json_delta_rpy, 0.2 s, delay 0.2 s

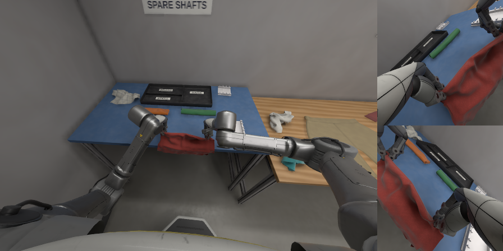R 574 -62 58, -7 0 -100, 95 31 -6, 0, tips 17 38 133, 25 50 134, 7 51 136, -11 52 131. L 575 192 58, -7 0 -100, -96 28 6, 0, tips 17 -43 134, 26 -53 136, 7 -53 136, -11 -51 131. Base. Head 5 48. Camera 135 7 629, 66 6 -75, 9 -100 0

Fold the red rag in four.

{"right": {"position": {"x": 7.1, "y": -0.3, "z": -11.2}, "rotation": {"roll": -0.1, "pitch": 2.7, "yaw": 0.0}}, "left": {"position": {"x": 7.4, "y": 0.0, "z": -11.3}, "rotation": {"roll": -0.1, "pitch": 2.7, "yaw": 0.0}}}
